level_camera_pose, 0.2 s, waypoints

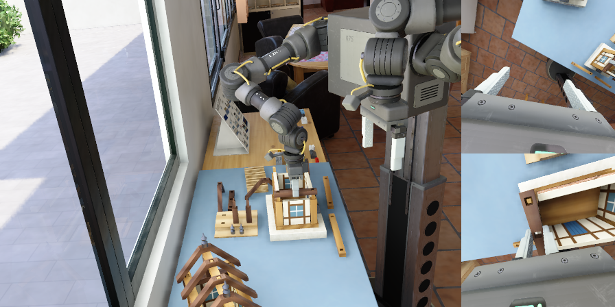R 148 801 1360, 0 100 0, 2 0 100, 21. L 283 439 879, 0 100 0, -21 0 98, 110. Base. Camera 978, -4 42 91, 100 10 0
R537700590500600500502500600021 L571610470500600500479500598110 B500500500

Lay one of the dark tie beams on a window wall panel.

R537703590500600500502500600000
